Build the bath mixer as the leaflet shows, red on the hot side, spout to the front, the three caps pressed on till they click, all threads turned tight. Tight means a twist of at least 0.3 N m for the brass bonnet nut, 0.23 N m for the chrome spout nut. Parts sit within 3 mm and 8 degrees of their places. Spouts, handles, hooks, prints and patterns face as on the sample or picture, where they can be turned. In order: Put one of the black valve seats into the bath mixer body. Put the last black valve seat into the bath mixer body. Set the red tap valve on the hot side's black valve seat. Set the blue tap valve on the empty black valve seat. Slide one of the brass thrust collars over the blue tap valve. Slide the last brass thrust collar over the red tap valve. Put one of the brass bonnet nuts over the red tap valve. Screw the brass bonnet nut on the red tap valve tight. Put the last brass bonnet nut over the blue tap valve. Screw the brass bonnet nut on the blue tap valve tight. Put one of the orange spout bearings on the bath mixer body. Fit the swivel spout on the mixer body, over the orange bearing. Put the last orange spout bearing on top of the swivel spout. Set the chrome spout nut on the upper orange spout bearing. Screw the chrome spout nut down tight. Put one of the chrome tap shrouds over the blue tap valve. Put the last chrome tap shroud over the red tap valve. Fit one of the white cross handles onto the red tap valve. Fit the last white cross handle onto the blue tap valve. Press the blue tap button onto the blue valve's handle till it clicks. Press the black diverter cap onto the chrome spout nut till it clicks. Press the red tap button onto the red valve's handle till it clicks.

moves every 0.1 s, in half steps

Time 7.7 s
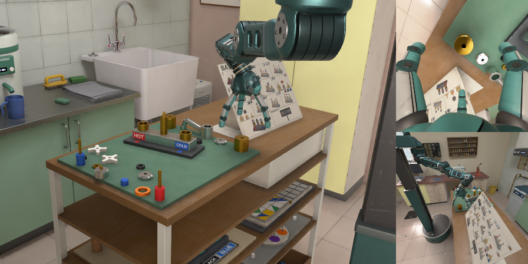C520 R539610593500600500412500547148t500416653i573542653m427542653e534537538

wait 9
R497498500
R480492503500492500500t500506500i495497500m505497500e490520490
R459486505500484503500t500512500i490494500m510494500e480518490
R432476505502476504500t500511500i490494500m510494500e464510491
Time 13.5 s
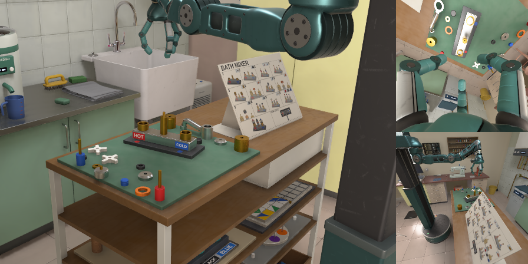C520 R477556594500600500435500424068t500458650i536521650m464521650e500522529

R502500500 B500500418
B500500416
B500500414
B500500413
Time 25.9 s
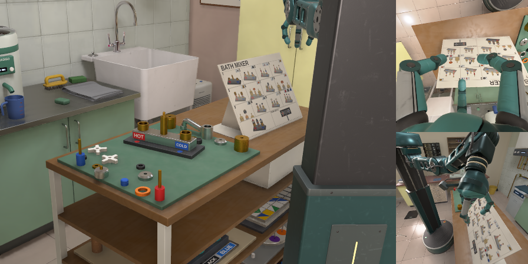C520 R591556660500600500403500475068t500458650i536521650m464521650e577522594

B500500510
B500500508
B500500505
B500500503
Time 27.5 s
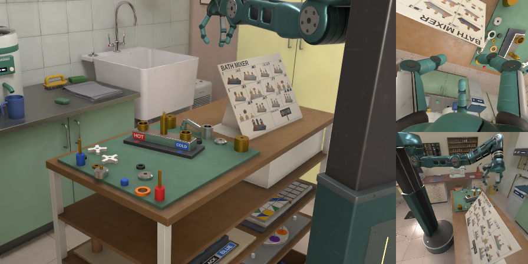C520 R514557647500600500424500435068t500458650i536521650m463521650e533522582

B500500575
B500500570
B500500561
R504500501 B500500551
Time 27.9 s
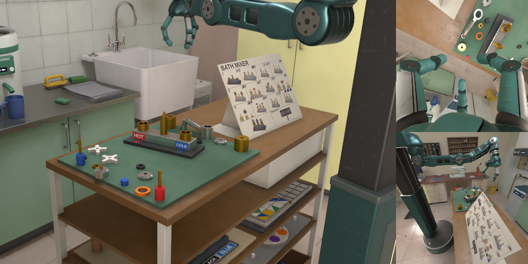C520 R484556631500600500439500421068t500458650i536521650m463521650e514521571

R504500501 B500500541
B500500530
R503500503 B500500516
R505500504
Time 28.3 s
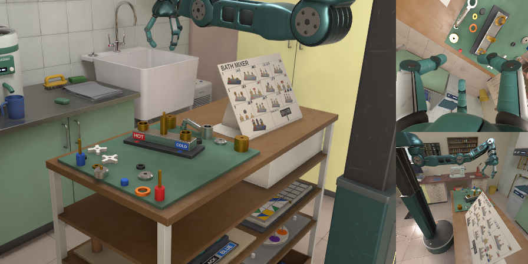C520 R474556623500600500445500417068t500458650i536521650m463521650e507522564

hold
R502500501
hold
hold
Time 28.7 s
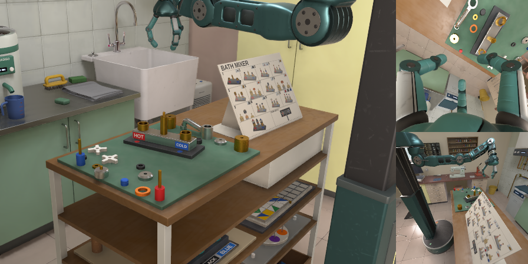C520 R475556624500600500445500417068t500458650i536521650m464521650e507522564

R488508485500494500500
R474516472500488500500t500502496i498499496m502499496
R457526453500480500500t500506492i493496489m507496489
R444532441500474500500t500511487i490494487m510494487
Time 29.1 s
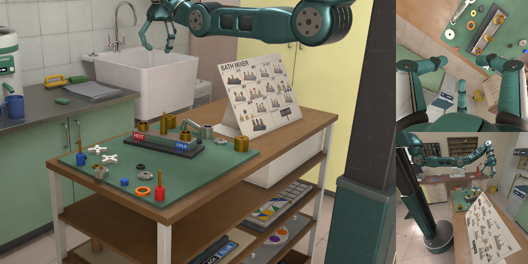C520 R468560617500600500454500411056t500463644i531518643m469518643e505528561

R435540429500470500500t500512490i491495491m509495491
R434540427502468501500i496498496m504498496
R434540427501468503500i498499499m502499499
R435540429499468502500t500502500i497498500m503498500
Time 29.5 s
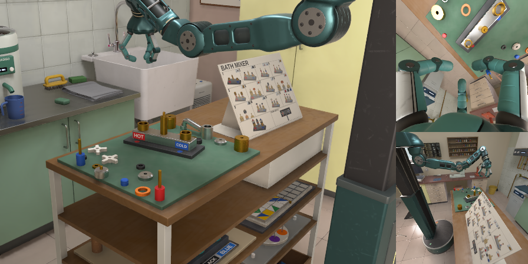C520 R454569602499600501475500403040t500473636i525514637m475514637e499540552

R435540429500470500500t500495504i495497498m505497498
R434540429500468500500t500503500i486492492m514492492
R434540429500468500500t500502499i499500500m501500500
R434540429499468502500
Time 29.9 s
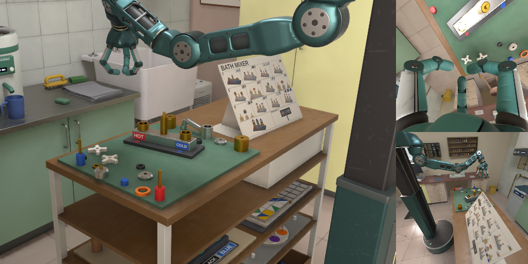C520 R440577587499600501498501400028t500474637i518510634m482510634e495546542

R434540427499468502500t500501499
R435540429501470503500
R434540429502470501500
R434538429502470501500
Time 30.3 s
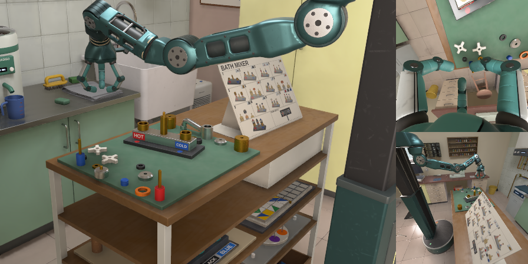C520 R426586571499600501521501402034t500475636i522513636m478513636e491547532

R437536432501470503500
R443534438499472502500
R457526453499478502500
R472516471499486502500
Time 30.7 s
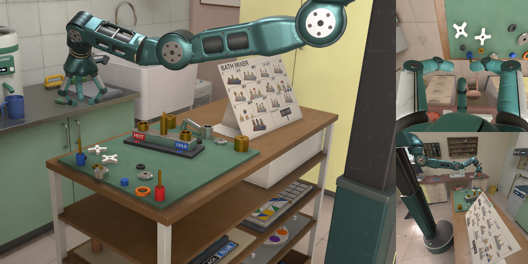C520 R416592560498600501538501407034t500475636i522513636m478513636e487543525

R487508487
R495500496
hold
R500500500
R500502500
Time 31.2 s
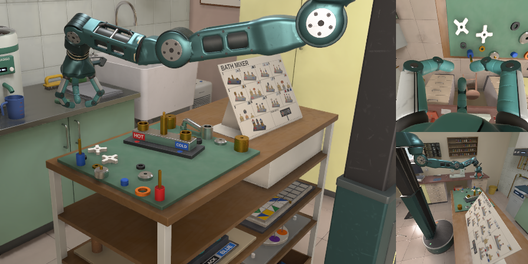C520 R415593559498600500539501408034t500475636i522513636m478513636e486542525

R500508500e500510500
R502520501e500522500
R502532501e500534500
R500544500e500540500
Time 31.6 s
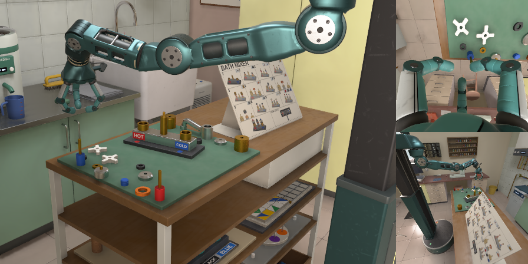C520 R415598559498600500539501408034t500475636i522513636m478513636e486546524

R500556500e500546500
R500550500e500544500
R499540502e500540500
R499538502e500542500
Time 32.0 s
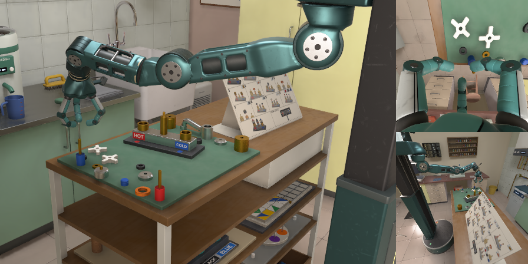C520 R415608559498600500539501408034t500475636i522513636m478513636e487555524

R500544500e500546500
R500548500e501548498
R500548500e501548498
R500544500e500546500
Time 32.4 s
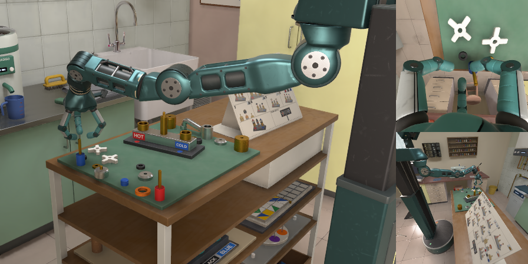C520 R415618559498600501539501408034t500475636i522513636m478513636e486565525

R500542500e500546500
R500542500e500546500
R500538500e500544500
R500530500e500538500
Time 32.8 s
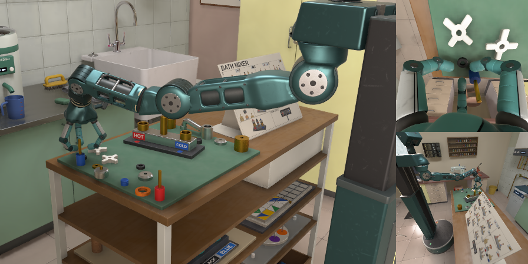C520 R415627559498600500539501408034t500475636i522513636m478513636e486574525

R500514500
hold
hold
hold
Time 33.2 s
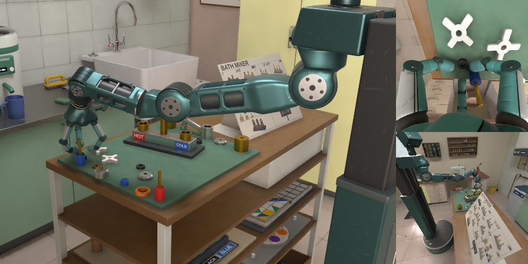C520 R415627559498600501539501408034t500475636i522513636m478513636e486577525

hold
R501518498
R501532498503498499500t500501500
R501534498t500503499i497498499m503498499
